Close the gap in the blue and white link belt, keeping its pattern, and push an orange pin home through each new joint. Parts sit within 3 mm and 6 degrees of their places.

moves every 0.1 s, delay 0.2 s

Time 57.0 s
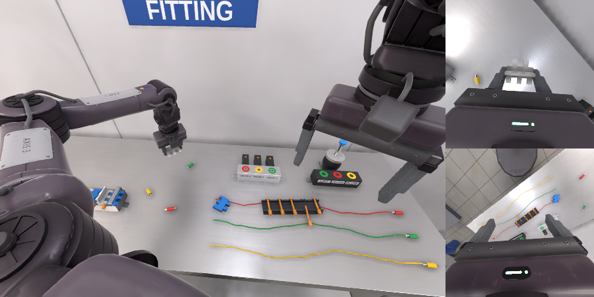C543 R544559296500600500417500556110e581492230 L444640393486596523583499556056e410553324

L443500473499484500500
L443500473499484501500
L443500474500484501500e481504470
L443500474500485501500e484506470
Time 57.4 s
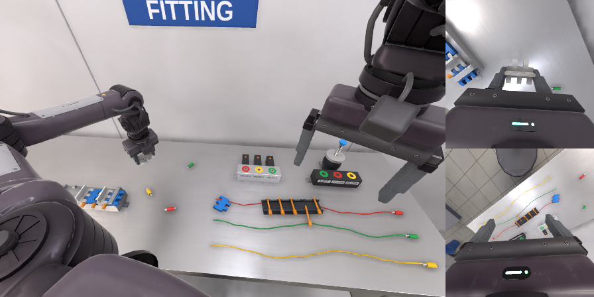C543 R544559296500600500417500556110e581492230 L419640382481597517567500574056e397554310

L443500473500485501500e486500474
L444501474500484502500e488492478
Re497500503 L443502473500484502500e491488480
L443501475501485502500e493489481
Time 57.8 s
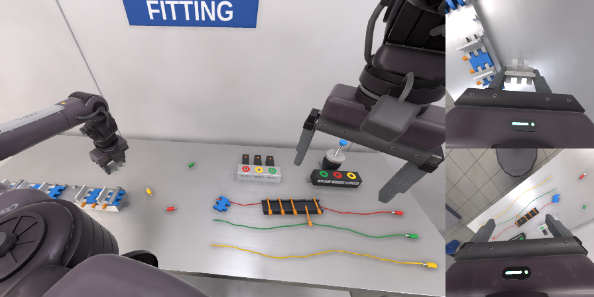C543 R544559297500600500417500556110e581492230 L393640371476596512548501588056e388556296

L443503475501485502500e495492483
L445507475501485503500e496498488
L448511475501486503500
L454514478501488502500
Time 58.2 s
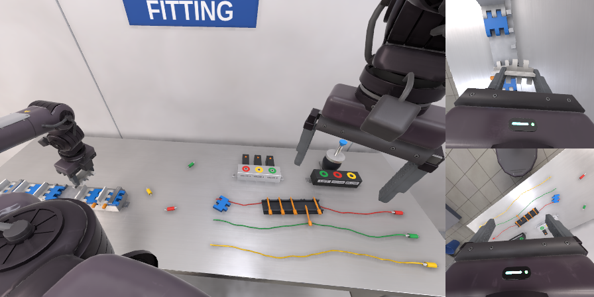C543 R544559297500600500417500556110e581492230 L368642360471596506525501597056e385551287

L469514485501492502500
L485513492501495501500
L495508496
L500503498
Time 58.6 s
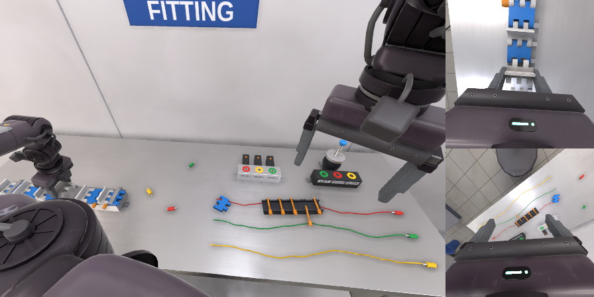C543 R544559297500600500417500556110e582492230 L351649353468595503510501599056e384551284

L501501498
L501501499
L500500499
hold
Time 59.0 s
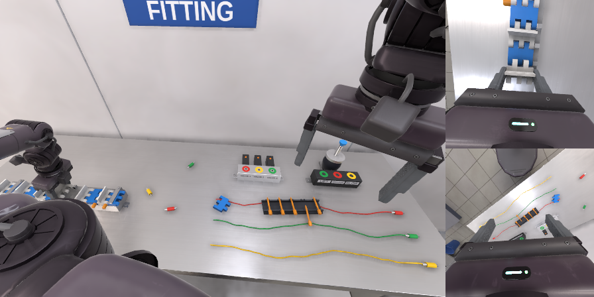C543 R544559297500600500417500556110e581492230 L350651352468595503509500600056e384551285

hold
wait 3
L500498497
L500499497
hold
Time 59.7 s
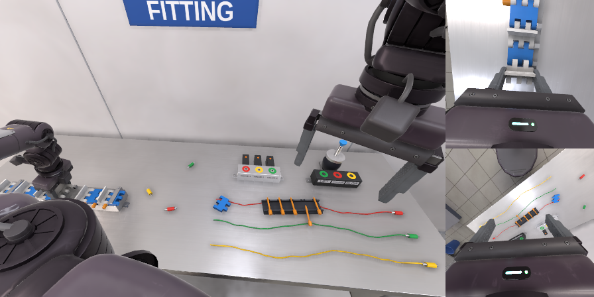C543 R544559297500600500417500556110e581492230 L350651353468595503509500600056e384552285

L501500498
hold
hold
hold
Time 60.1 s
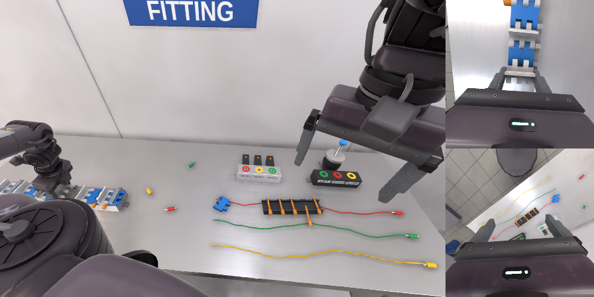C543 R544559297500600500417500556110e582492230 L350652352468595503509500600056e384551285

hold
hold
L500499499
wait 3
L500499498
L500500499
L500501499
L501503499
L501504498
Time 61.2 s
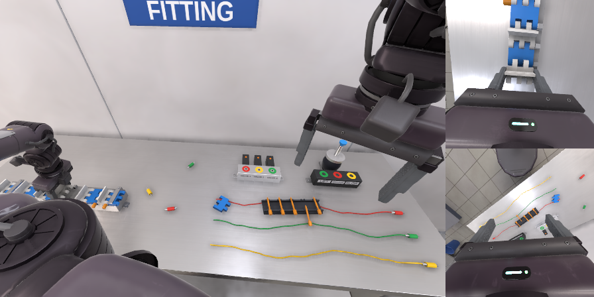C543 R544559297500600500417500556110e581492230 L350652352468595503509500600056e384552286

L500504498
L500504499
L501504499
L501503498
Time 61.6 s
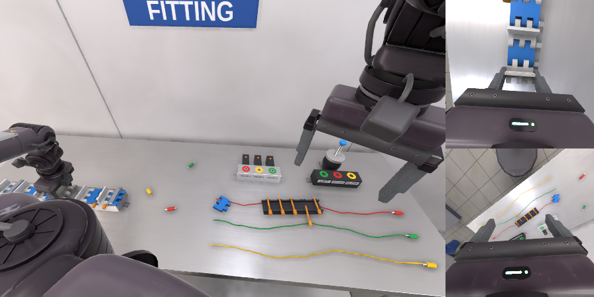C543 R544559297500600500417500556110e581492230 L350654352468595503509500600056e385552286

hold
hold
hold
L500496499
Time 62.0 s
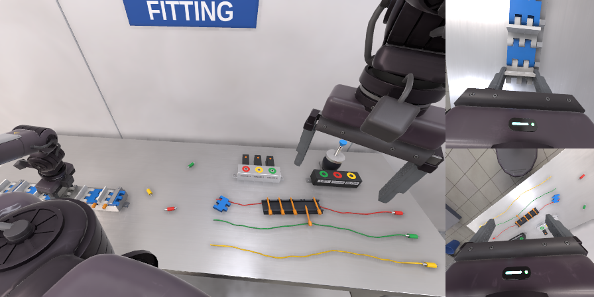C543 R544559297500600500417500556110e581492230 L350656352468595503509500600056e385552287

L500494499
L500493498
L501493498
L501492498
Le500502499
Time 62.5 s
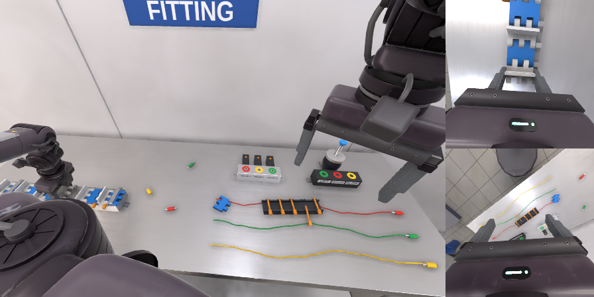C543 R544559297500600500417500556110e582492230 L350654352468595503509500600056e385552286

L500499499
L500503499
L501504499
L501504499
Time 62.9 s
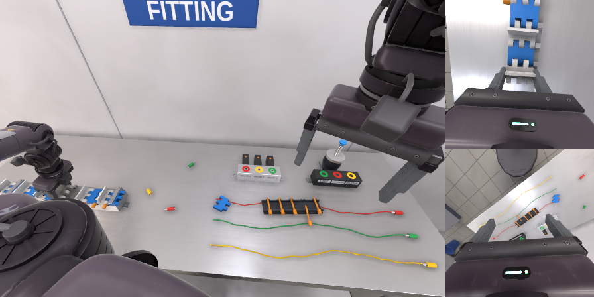C543 R544559297500600500417500556110e581492230 L350652352468595503509500600056e384552286

L501504498
L500503498
L500503498
hold
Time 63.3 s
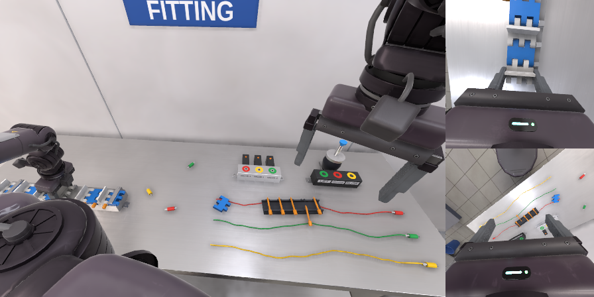C543 R544559297500600500417500556110e581492230 L350655352468595503509500600056e385552286

L501501499
hold
hold
L500500499500500500500
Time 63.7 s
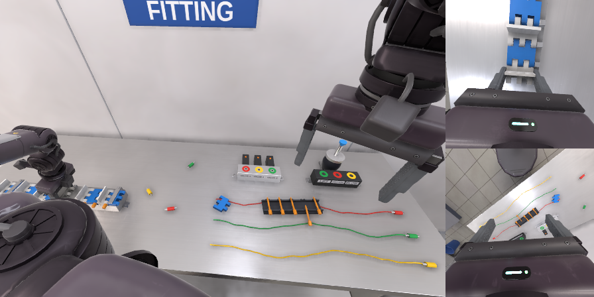C543 R544559297500600500417500556110e581492231 L350656353467594503509500600056e385552287

hold
hold
hold
L500500499500500500512
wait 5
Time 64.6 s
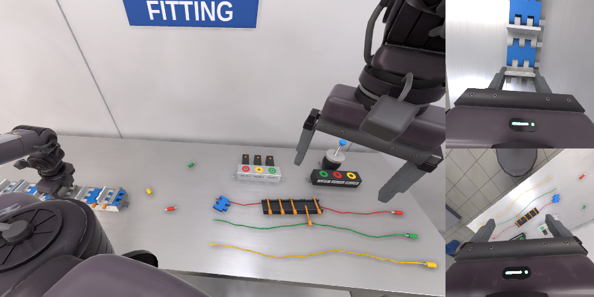C543 R544559297500600500417500556110e581492231 L350656353467594503509500600056e385552287

L501496498
L501488497
L502480497500501500508
L506472497498504500500
